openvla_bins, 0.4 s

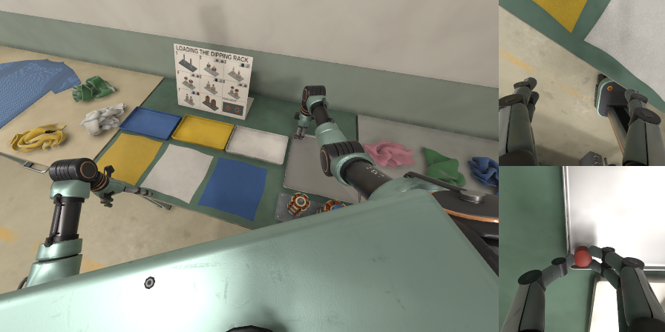R 254 -169 862, 0 48 88, -19 86 -47, 18, tips 0 -19 145, 12 17 146, -12 17 146. L -478 127 661, 0 48 88, 97 -20 11, 126, tips 0 75 145, 12 -74 147, -12 -74 147. Base. Camera 704, 0 -48 -88

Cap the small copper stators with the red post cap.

130 137 122 128 128 128 8 128 128 128 128 128 128 128 128 128 128 128 128 128 128 128 255 128 128 128 128 128 128 128 128 128 128 128 128
